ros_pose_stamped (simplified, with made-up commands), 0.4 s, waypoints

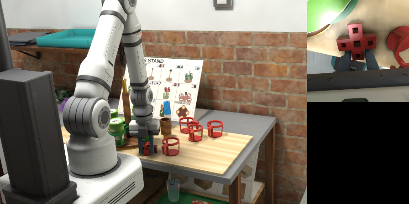R 411 54 29, 0 -1 -100, 39 -92 1, 30. Camera -749 -794 714, 78 54 -32, 54 -84 -8
pose: {position: {x: 0.4107, y: 0.0540, z: 0.0285}, orientation: {x: 0.980, y: 0.198, z: -0.002, w: 0.004}}
gripper: {position: 0.0297}

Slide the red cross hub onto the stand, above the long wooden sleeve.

pose: {position: {x: 0.4103, y: 0.0546, z: 0.0278}, orientation: {x: 0.980, y: 0.199, z: -0.002, w: 0.004}}
gripper: {position: 0.0167}
